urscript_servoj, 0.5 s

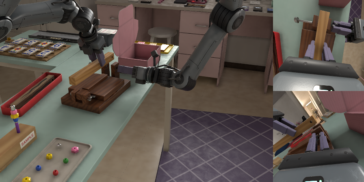R joints 26 15 -114 54 62 13 -97, 397 36 85, 66 75 0, 69 -61 -39, 15. L joints 14 43 -48 115 -54 -49 -109, 371 138 142, 29 -25 -92, -66 -76 0, 27. Torso joints 727. Base. Camera -801 286 624, 86 -22 -47, -26 -97 -1
servoj([0.4471, 0.2610, -1.9810, 0.9474, 1.0884, 0.2269, -1.6854]) # right
rq_move(215) # right
servoj([0.2427, 0.7580, -0.8292, 1.9992, -0.9351, -0.8622, -1.8985]) # left
rq_move(181) # left
set_torso([0.727])
set_base([0.000, 0.000, 0.0000])

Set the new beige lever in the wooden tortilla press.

rq_move(255) # right
servoj([0.2343, 0.7537, -0.8456, 1.9704, -0.8806, -0.8562, -1.9474]) # left
rq_move(255) # left
